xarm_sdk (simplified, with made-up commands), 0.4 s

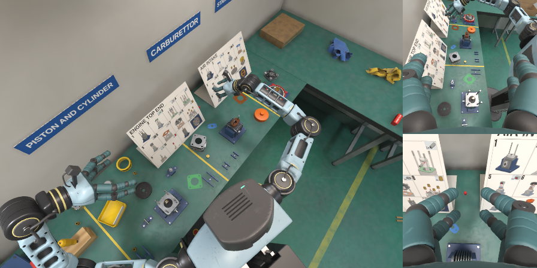R 620 -384 275, 69 20 -70, 28 -96 0, 29, tips 19 -23 131, 19 22 131, -19 23 131, -19 -22 131. L 374 199 567, 10 -86 -50, -97 -19 13, 112, tips 19 66 131, 19 -66 131, -19 -66 131, -19 66 131. Base. Camera 105 97 1144, 36 -26 -90, -58 -81 0
right.set_servo_cartesian([619.9, -384.5, 275.5, -179.9, -46.0, 16.0])
right.set_gripper_position(218)
right.move_thumb(18.5, -22.7, 131.1)
right.move_index(18.6, 22.1, 131.2)
right.move_middle(-18.6, 22.6, 131.4)
right.move_ring(-18.6, -22.3, 131.2)
left.set_servo_cartesian([374.4, 198.9, 567.2, 164.9, -59.0, -65.7])
left.set_gripper_position(850)
left.move_thumb(18.6, 66.1, 131.0)
left.move_index(18.6, -66.1, 131.0)
left.move_middle(-18.6, -66.2, 131.0)
left.move_ring(-18.6, 66.1, 131.0)
base.move(0.0, 0.0, 0.0)

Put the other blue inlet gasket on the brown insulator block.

right.set_servo_cartesian([642.9, -381.9, 275.6, -178.5, -39.8, -1.7])
right.set_gripper_position(222)
right.move_thumb(18.5, -22.2, 131.9)
right.move_index(18.6, 22.5, 131.3)
right.move_middle(-18.6, 22.4, 131.5)
right.move_ring(-18.6, -22.7, 131.5)
left.set_servo_cartesian([375.1, 199.5, 567.0, 164.9, -59.0, -65.7])
base.move(-0.2, 0.0, 0.0)
